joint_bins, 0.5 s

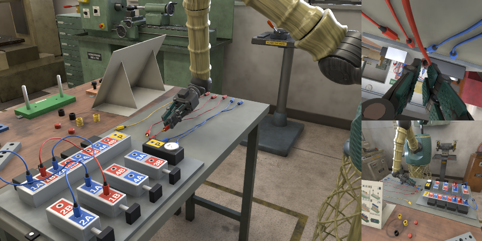R joints 141 40 -62 124 97 -87 7, 417 -661 71, 90 24 -36, -26 97 0, 14. Torso joints 636. Camera 1036 171 548, -57 -71 -42, -77 63 -1

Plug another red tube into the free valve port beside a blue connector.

113 77 122 106 90 146 175 0 128
